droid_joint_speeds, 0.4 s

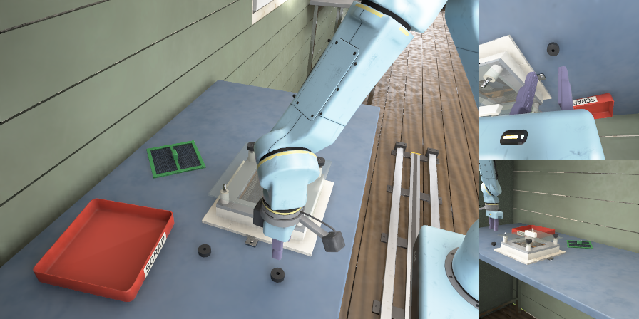R joints -2 27 23 125 -29 37 33, 433 140 95, -1 0 -100, 5 100 0, 35. Torso joints 489. Base. Camera 337 546 585, 31 -75 -58, -92 -38 0

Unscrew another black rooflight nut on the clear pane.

[0.20, -0.38, -0.31, 0.04, 0.41, 0.27, 0.64, 0.51, 0.000, 0.000, 0.000, 0.000]
